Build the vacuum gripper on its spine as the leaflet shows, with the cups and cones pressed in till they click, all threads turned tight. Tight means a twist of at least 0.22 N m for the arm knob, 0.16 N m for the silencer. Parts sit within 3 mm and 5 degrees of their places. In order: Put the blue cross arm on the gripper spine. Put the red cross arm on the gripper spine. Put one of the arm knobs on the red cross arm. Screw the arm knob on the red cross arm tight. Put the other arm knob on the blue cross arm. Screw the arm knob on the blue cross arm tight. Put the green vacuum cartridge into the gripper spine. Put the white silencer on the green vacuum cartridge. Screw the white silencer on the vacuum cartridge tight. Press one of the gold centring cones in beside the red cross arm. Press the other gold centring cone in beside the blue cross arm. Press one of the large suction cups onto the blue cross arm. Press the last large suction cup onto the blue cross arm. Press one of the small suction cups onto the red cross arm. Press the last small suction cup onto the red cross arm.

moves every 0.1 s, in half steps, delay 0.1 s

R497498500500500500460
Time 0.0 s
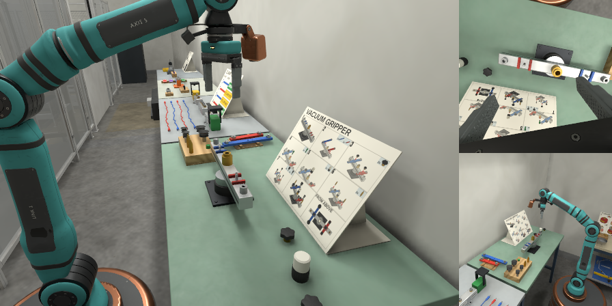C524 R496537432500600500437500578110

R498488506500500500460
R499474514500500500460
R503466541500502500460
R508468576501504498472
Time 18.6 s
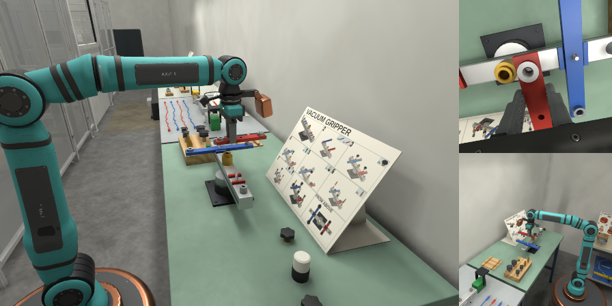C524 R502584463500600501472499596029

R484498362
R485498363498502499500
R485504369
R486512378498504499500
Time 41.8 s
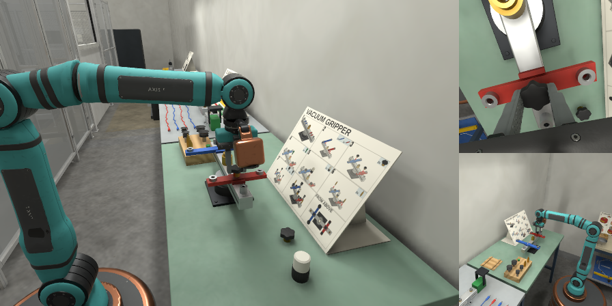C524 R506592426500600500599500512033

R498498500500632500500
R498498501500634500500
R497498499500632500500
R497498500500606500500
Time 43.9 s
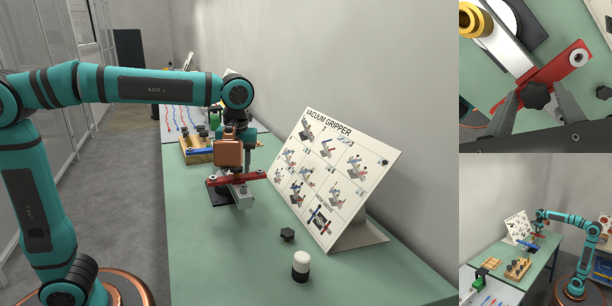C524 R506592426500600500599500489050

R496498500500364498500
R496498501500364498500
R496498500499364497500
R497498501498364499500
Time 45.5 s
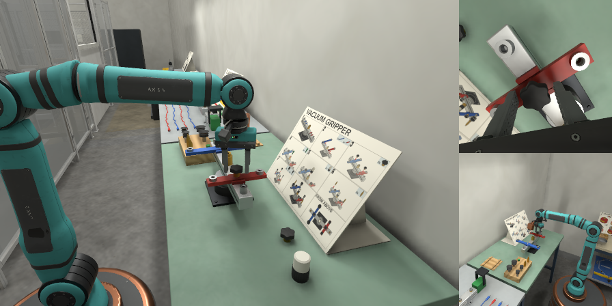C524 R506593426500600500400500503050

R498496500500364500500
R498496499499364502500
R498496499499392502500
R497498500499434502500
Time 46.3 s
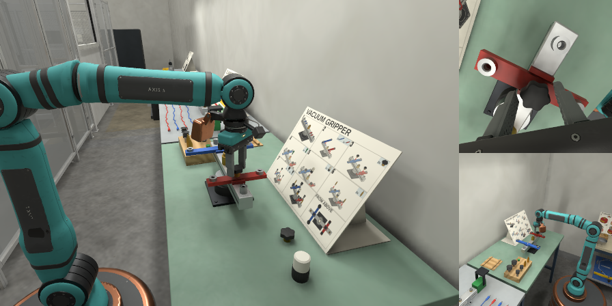C524 R506592426500600500444500417050

R497498499502502499460
R497498499502500499460
hold
R497498499500500500500
R497498499500528500500
R497498499502572499500
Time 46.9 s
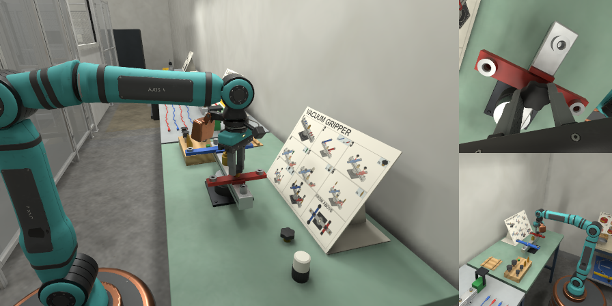C524 R506593426500600500443500418033

R497498500502612499500
R497498500500632500500
R497498500500636500500
R498498499501636498500
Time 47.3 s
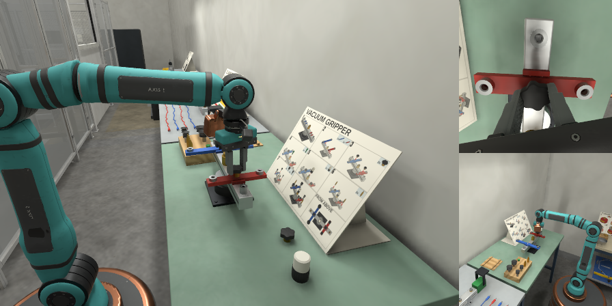C524 R506593426500600500410500457033

R498498500500636498500
R498498500500636498500
R498498500500636500500
R497498499500636500500
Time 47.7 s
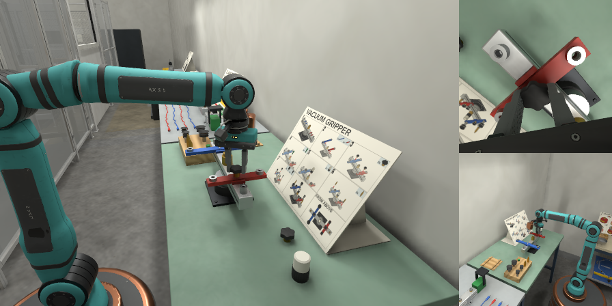C524 R506593426500600500406500535033

R497498499500636500500
R497498500500636500500
R497498501500636500500
R498498499500636500500
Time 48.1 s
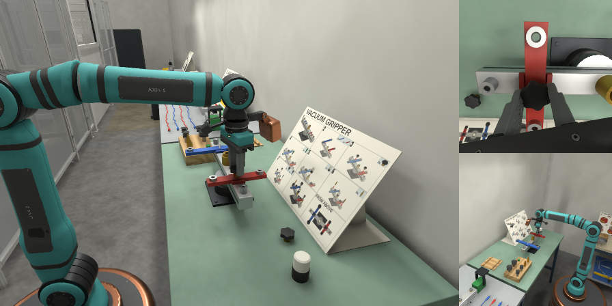C524 R506593426500600500461500592033

R498498500500636500500
R498498500500636500500
R498498500500636500500
R497498499500636500500
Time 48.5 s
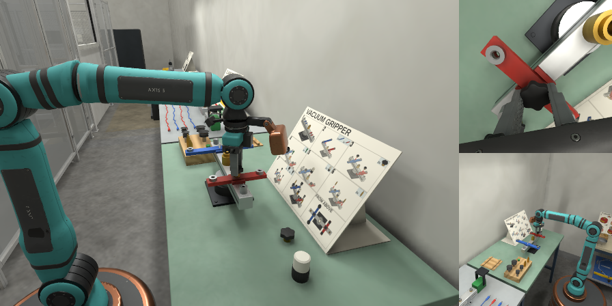C524 R506593426500600500539500592033

R497498499500636500500
R497498500500636500500
R497498501500636500500
R498498499500638500500
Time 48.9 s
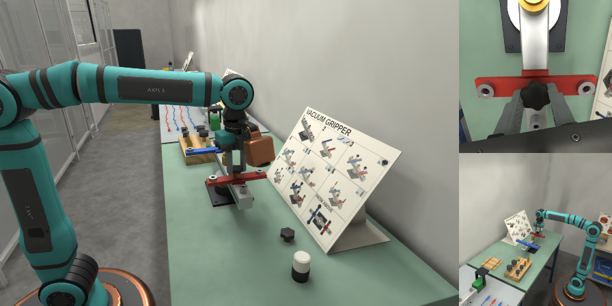C524 R506593426500600500593500536033

R498498500500638500500
R498498500500636500500
R498498500500636500500
R497498499500636500500
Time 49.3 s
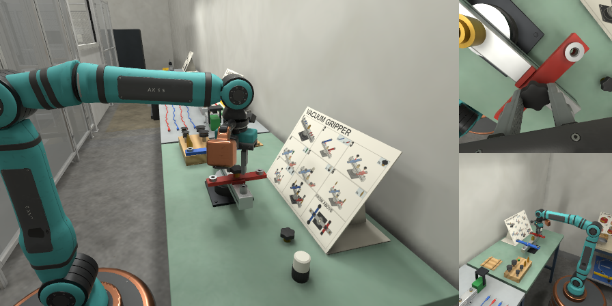C524 R506593426500600500590500457033

R497498500501608502500
R497498500501564501500
hold
R497498501502506501500
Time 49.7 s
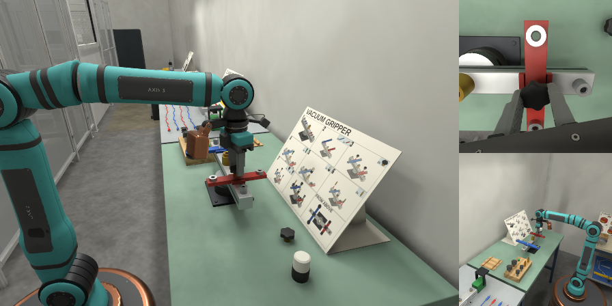C524 R506593426500600500545500411033

hold
hold
R498498499502500501517
hold
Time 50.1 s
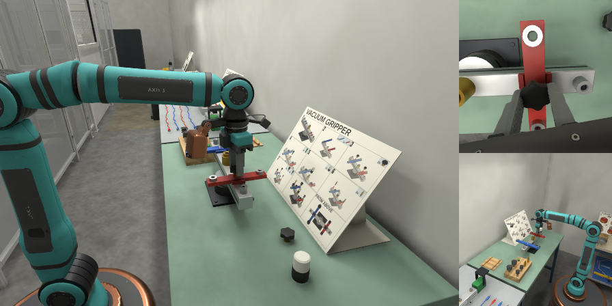C524 R506593426500600500543500410033

hold
hold
hold
R497498501500472500500
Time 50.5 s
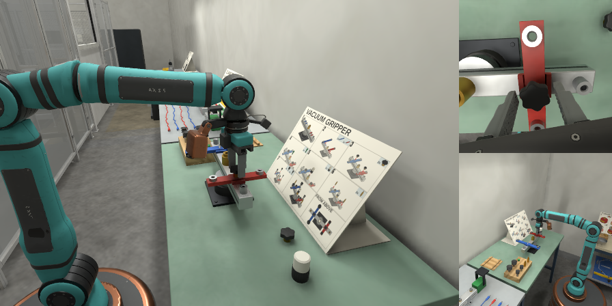C524 R506593425500600500543500410050

R497498501500428500500
R497498501498388499500
R497496501499370497500
R497496500500364497500
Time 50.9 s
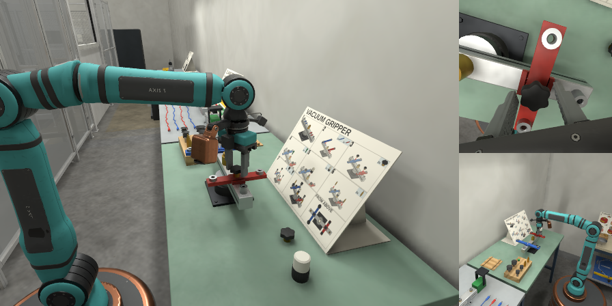C524 R506593426500600500576500435050

R496496501500364500500
R496498500500364500500
R496498501500364500500
R498498500500364498500
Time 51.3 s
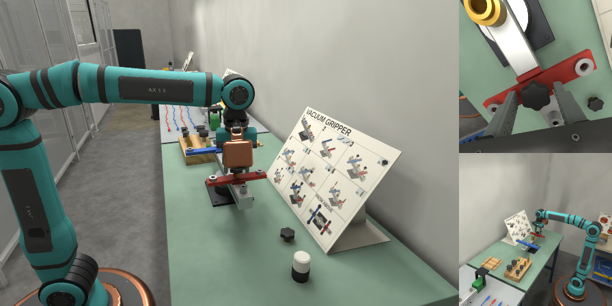C524 R506593426499600500600501509050

R498498500500364498500
R498498499501364498500
R497498501500364500500
R497498500500364500500
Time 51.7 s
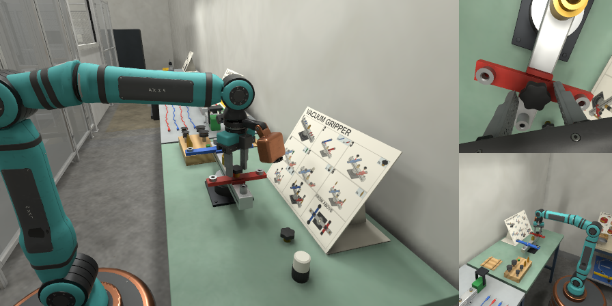C524 R506593426500600500562500578050

R497498499499364498500
R497496499501364497500
R496496499502364498500
R496496500500364500500
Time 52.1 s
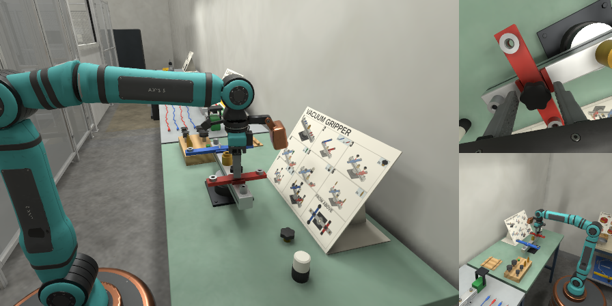C524 R506593426500600500487500599050

R498498500500364500500
R497498501500364500500
R497498500500364500500
R497498500500364500500
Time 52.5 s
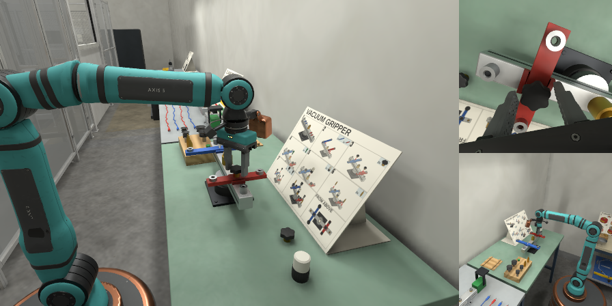C524 R506593426500600500419500559050

R497498499500364500500
R498498501500364500500
R498498500500364500500
R498496500500364500500
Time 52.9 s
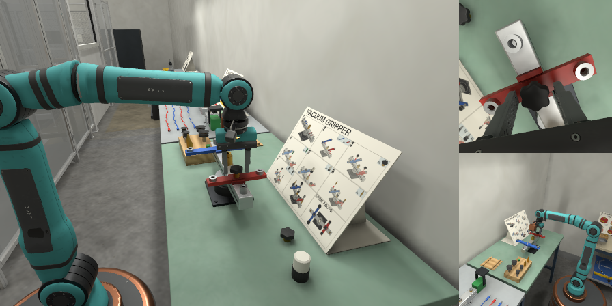C524 R506593426501600500402501483050

R498496499499364502500
R498498499499392502500
R497498500499434502500
hold
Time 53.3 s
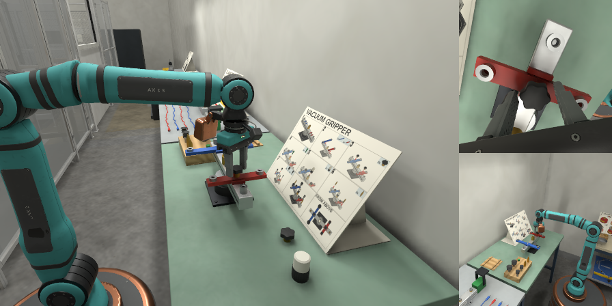C524 R506593425500600500439500421050

hold
hold
R498498501500502500460
R498498501500502500460
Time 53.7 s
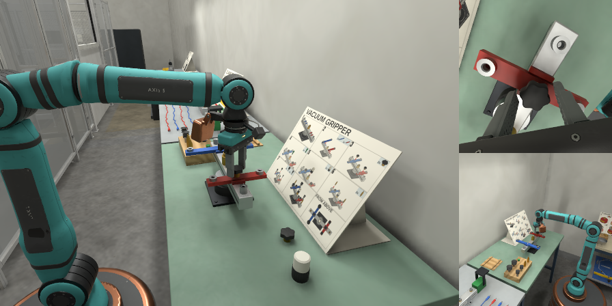C524 R506593426500600500443500418050

R497498499500500500460
R497498499500500500466
hold
R497498499500528500500
R497498499500572500500
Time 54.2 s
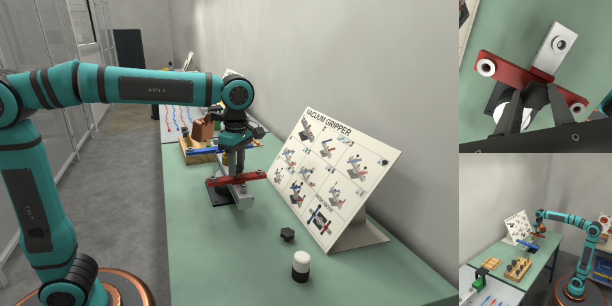C524 R506593426500600500443500418033

R497498500500612500500
R497498500500630500500
R498498499500634500500
R498498499500636500500
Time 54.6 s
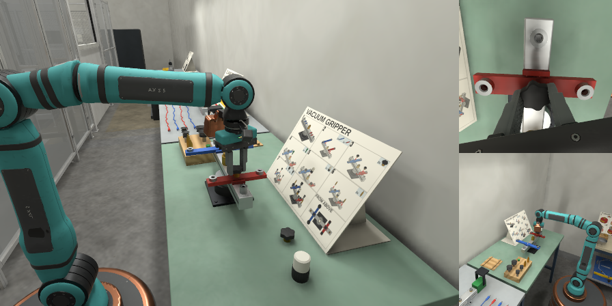C524 R506593426500600500410500457033

R498498500500636500500
R498498500500638500500
R498498498500636500500
R497498499500636500500
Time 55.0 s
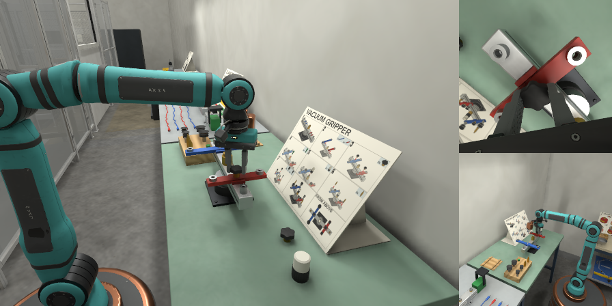C524 R506593426500600500406500535033

R497498499500636500500
R497498500500636500500
R497498501500636500500
R496498498500636500500
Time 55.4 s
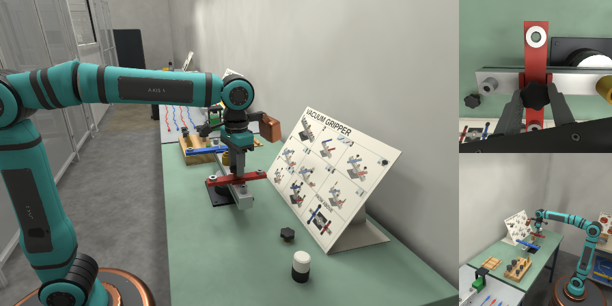C524 R506593426500600500461500592033

R496498499500636500500
R496498500500636500500
R496498501500636500500
R497498499500636500500
